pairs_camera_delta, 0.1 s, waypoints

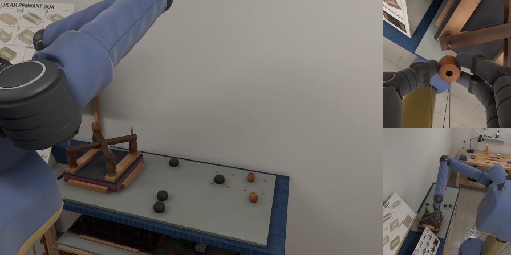R -503 18 1262, 0 91 42, 98 -8 19, 21, tips 0 -22 176, 15 21 178, -15 22 178. Base. Camera 801, 1 -91 -41

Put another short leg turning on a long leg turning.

position x=-2 y=-2 z=+8 rotation rx=-0.3 ry=-0.3 rz=+0.4 grip=-14 thumb thumb_x=+0 thumb_y=+9 thumb_z=-4 index index_x=+0 index_y=-6 index_z=-3 middle middle_x=+0 middle_y=-8 middle_z=-2 | base forward=+0 left=+0 turn_left=+0.0
